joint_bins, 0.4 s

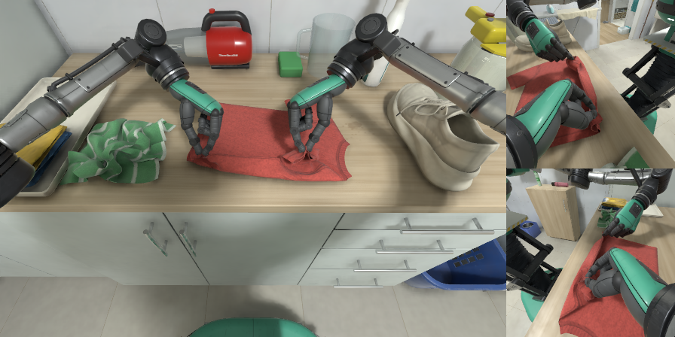R joints 75 35 -68 72 120 -94 -40, 455 -104 940, -58 2 -81, 4 100 0, 0, tips 14 42 122, 17 55 124, 6 45 63, -10 43 56, -22 42 51. L joints 72 28 -62 64 112 -102 -48, 462 105 921, -55 6 -83, 11 99 0, 0, tips 15 -41 123, 17 -53 124, 6 -45 63, -10 -43 56, -22 -42 51. Torso joints 249. Base. Head 0 46. Camera 131 0 1293, 60 0 -80, 0 -100 0

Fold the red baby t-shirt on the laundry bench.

131 107 124 89 126 112 110 0 128 128 128 128 128 128 128 128 128 128 128 128 128 128 128 132 114 125 99 129 118 124 0 128 128 128 128 128 128 128 128 128 128 128 128 128 128 128 128 128 128 128 128 128
